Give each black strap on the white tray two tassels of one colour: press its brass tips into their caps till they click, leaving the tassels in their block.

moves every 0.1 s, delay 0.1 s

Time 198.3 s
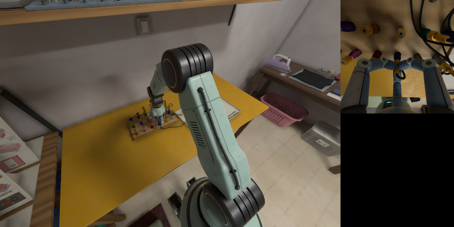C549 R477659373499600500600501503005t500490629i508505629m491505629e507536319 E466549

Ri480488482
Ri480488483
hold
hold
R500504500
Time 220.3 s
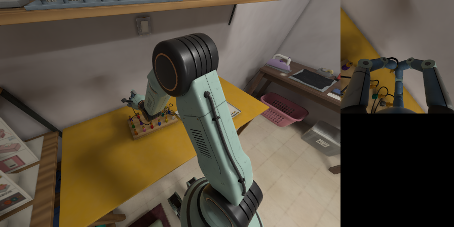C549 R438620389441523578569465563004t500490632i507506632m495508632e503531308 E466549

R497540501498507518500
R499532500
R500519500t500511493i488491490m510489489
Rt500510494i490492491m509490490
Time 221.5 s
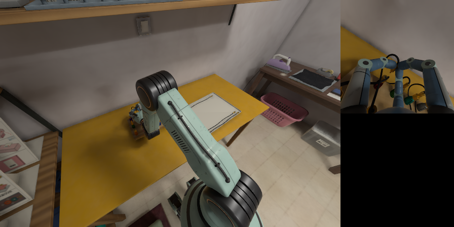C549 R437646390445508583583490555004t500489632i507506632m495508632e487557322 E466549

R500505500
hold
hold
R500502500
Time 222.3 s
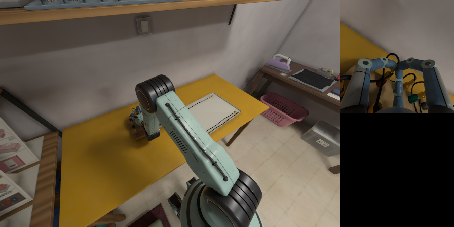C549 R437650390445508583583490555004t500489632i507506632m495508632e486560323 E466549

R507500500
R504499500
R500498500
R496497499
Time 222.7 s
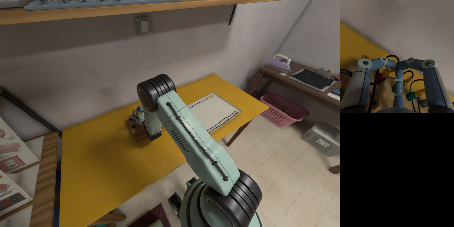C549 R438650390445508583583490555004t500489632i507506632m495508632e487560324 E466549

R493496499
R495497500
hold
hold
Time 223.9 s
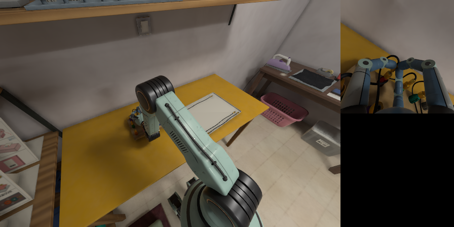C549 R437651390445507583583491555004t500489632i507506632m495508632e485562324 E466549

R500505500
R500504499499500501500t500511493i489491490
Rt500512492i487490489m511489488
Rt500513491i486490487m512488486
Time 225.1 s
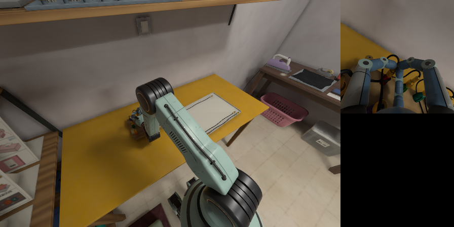C549 R436653390445508583583495555003t500490632i508506632m496508632e485564325 E466549

hold
R500502500m515488483
R500500500t500509493i489492490m508492489
R500499500t500497498i501499497m496499497
Rt500490500i510504500m487504500
Rt500489501i511505501m486504501
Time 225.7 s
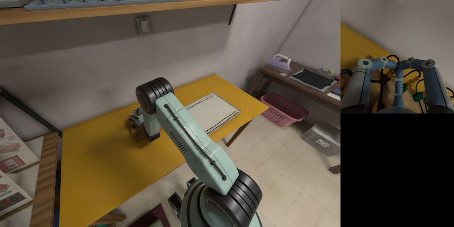C549 R437653390445508583583495555004t500489631i508506631m495508631e485563324 E466549

Rt500491502i510505503m486503502
Rt500497501i504502501m494501501
Ri501500501m499499501
Rt500501500
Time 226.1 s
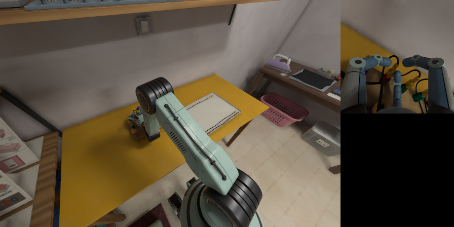C549 R437653390445508583583495555028t500478633i518511632m481511632e485563324 E466549

hold
hold
hold
hold
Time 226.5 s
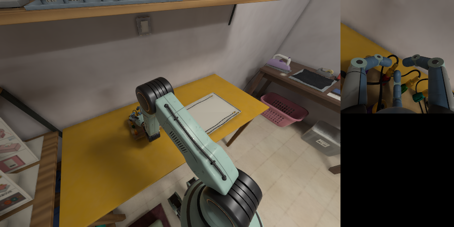C549 R437653390445508583583495555026t500479633i518510633m482510633e485563324 E466549

R502489497
R504477495
R505467493
R506460493
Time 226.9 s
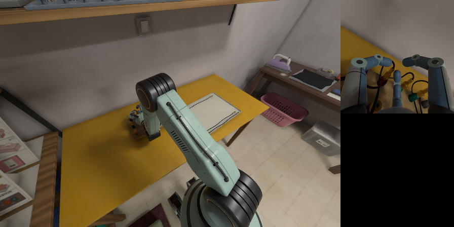C549 R438646388445508583583495555026t500479633i518510633m482510633e486559323 E466549

R515457495499501496500
R526458498498502491500
R539468503496502485500
R548480507494503481500
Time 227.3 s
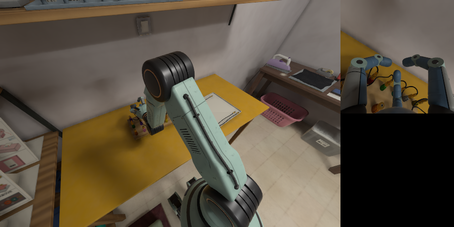C549 R449628387448518584583486554026t500479633i518510633m482510633e501535312 E466549

R552488510493503477500
R553492511491501474500
R554495512489500473500
R553498513488499472500
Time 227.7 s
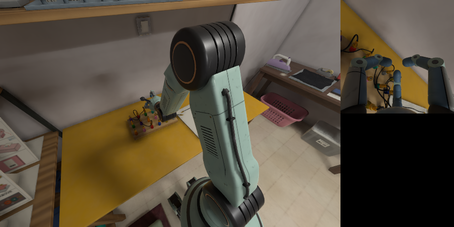C549 R473624391462545581574463556026t500479633i518510633m482510633e517521302 E466549

R553501513486497471500
R553505513484495472500
R552512513481493473500
R550520514477492473500
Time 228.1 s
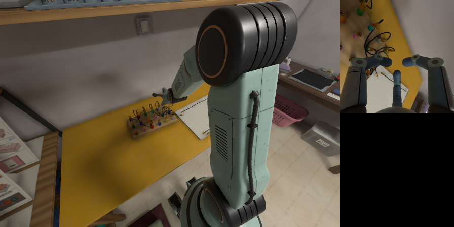C549 R494627396479571567554451569026t500479633i518510633m482510633e523518298 E466549

R547531514473489475500
R543542514470486479500
R532552511469485482500
R522557509471485485500
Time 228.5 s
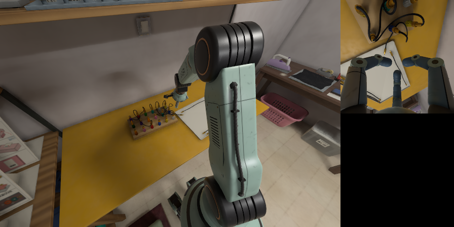C549 R514642400499595530524471593026t500479633i518510633m482510633e525525312 E466549

R514557506475487489500
R508553503480491493500
R504542501488495496500
R502530500495497499500
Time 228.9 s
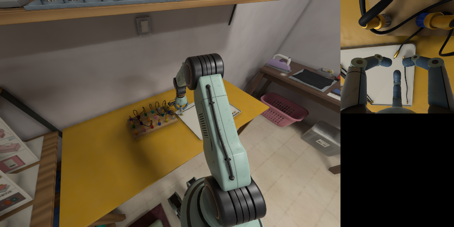C549 R520666401510599496505503600026t500479633i518510633m482510633e523548334 E466549

R500515500499499500500
R500505500
hold
R500500500
R500501500501500500500t500505500i496498500m504498500
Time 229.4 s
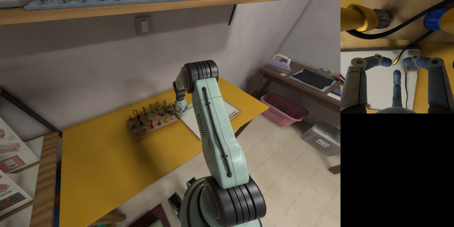C549 R520672401511599494503506600026t500479633i518510633m482510633e523555338 E466549

R501506501503501500500t500504498i495497497m506497497
R501510502505502500500t500504500i497498500m503498500
R501511501504501500500t500504498i493496496m507496496
R500510500t500501501i500500501m499500501
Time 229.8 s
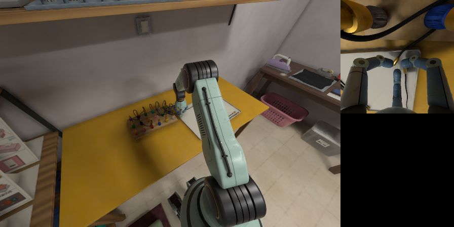C549 R520675402511599499505501600017t500483632i514508632m486508632e523555339 E466549

R500508500501500500500t500503498i495497497m505497497
R500505500t500499501i503502502m497502502
R500503500
Rt500498502m496502502
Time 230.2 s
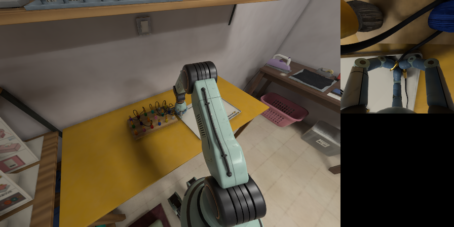C549 R520678402511599500505499600013t500485631i512507631m488507631e522556339 E466549

Rm498501501
Rt500498501i503502502
Rt500504501i498499502m504498500
R500502499
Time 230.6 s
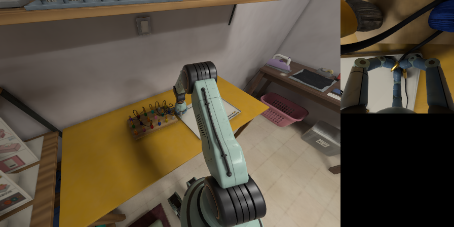C549 R520678402511599500505499600015t500484632i513507631m486508633e522556339 E466549

Rt500505500i497498501m504497500
Rt500502499i498498499m503498498
Rt500505496i494496496m507495495
Rt500506496i493495495m507495494
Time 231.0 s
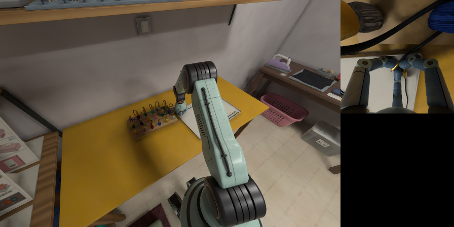C549 R520678402511599500505499600010t500487633i511507632m489507633e522556339 E466549

R500503500t500504498i496497498m505496497
Rm503496497
Rt500504498i496496498m503496497
hold
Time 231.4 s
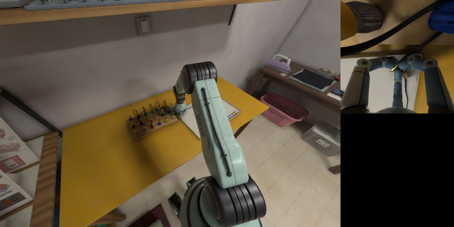C549 R520678402511599500505499600008t500488632i510507631m492507632e522556339 E466549

Rt500506497i495496497m505495496
Ri494495496m505495495
hold
Rt500507496i493494495m506494494
hold
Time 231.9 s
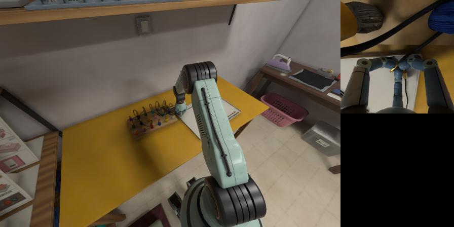C549 R520678402511599500505499600007t500488632i509507631m493507631e522556339 E466549

Rt500508496i492494494m507493494
Rt500509495i491493493m507493493
R500500500
R500493500t500510494i490493492m508492492
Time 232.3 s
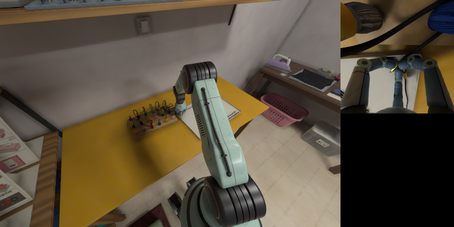C549 R520678402511599500505499600006t500488632i509507631m494507631e522556339 E466549

R501482500i489492491m508491491
R501468499503504502500t500509495i490492493m507491493
R501455499509509506500
R501446498514514510500i490492492m507491492
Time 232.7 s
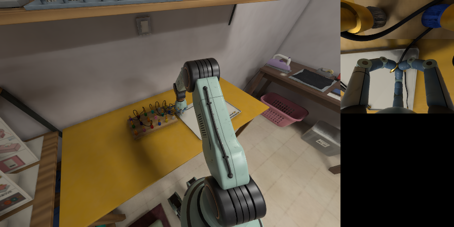C549 R520668401509600504509496599005t500489632i509507631m494508631e524545332 E466549

R501442497518519512500m508491492
R501441498521522514500
R501442498523524515500
R501445498523525516500
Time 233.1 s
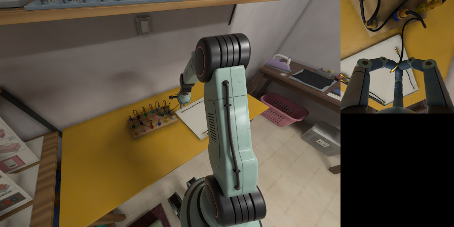C549 R520642402495594532540472587005t500489632i508507631m494507631e529525312 E466549

R501448498523526516500t500510494i489492491m509491491
R499450497523525515500t500512493i487491489m510490489
R495450495524524516500t500513492i486490488m512489488
R491452493524523516500i485489487m513488487
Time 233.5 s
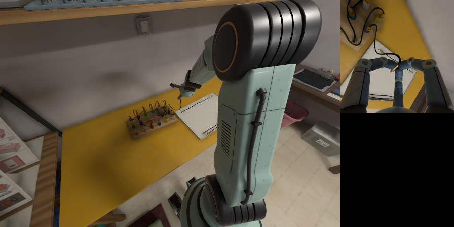C549 R520618401494575566577461551005t500489632i508507632m494508631e530514292 E466549

R485452491524523517500t500513491
R476455485524521519500
R467461478522519520500
R458473472519517518500
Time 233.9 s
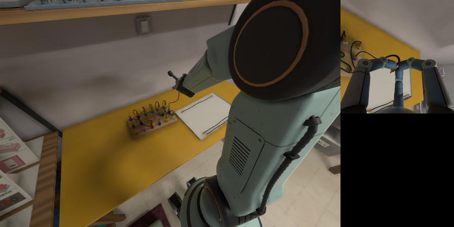C549 R512597396503546589596475510004t500489632i508507632m496508631e530510278 E466549

R452487468515515516500
R451506468511515512500
R453523470508515508500
R458538475507516502500
